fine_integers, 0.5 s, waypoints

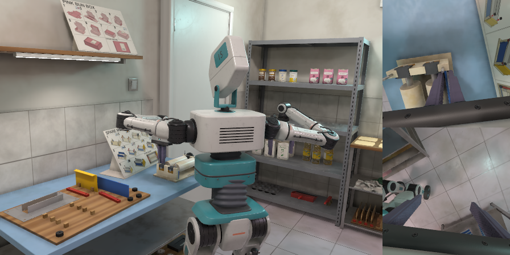R 220 -439 172, 0 0 -100, 0 -100 0, 128. L 473 208 74, 0 0 -100, 82 58 0, 13. Base. Camera -1252 620 635, 93 -32 -19, -32 -95 3
21997,-43895,17161,31411,-25,-49,12800,47282,20797,7420,-14440,-27884,36,1300,0,0,0

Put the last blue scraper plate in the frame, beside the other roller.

22006,-43895,17163,31411,-21,-46,12800,46210,23645,13795,-16011,-27070,29,1300,-4,5,0
